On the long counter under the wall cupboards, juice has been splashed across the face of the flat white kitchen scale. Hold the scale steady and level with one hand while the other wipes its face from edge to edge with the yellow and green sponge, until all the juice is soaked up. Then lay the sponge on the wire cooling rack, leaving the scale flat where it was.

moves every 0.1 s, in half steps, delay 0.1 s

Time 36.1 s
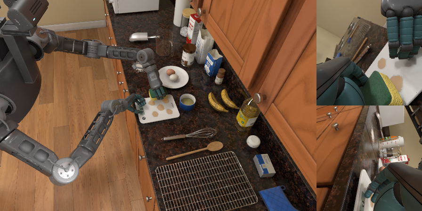C549 R490764470570571505505488599029t513525624i521569625m504569625r488570622e422735362 L514759491536593500480508598046t516489624i521427626m504428626r487432622e416736552

Rt510499501i501503501 L496500502
hold
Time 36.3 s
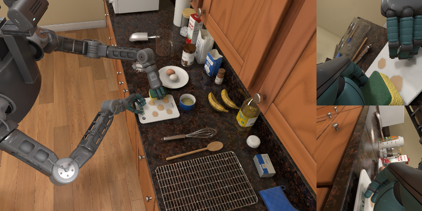C549 R491764470570571505505488599029t514525624i521569625m504569625r488570622e422735362 L514759491536593500480508598046t516489624i521427626m504428626r487432622e416736552

hold
Rt510499500
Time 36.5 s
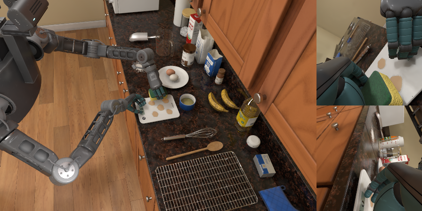C549 R491764470570571505505488599029t514525624i522570626m504569625r488570622e422735362 L514759491536593500480508598046t516489624i521427626m504428626r487432622e416736552

Ri500502500
Rt511498500 L500502500
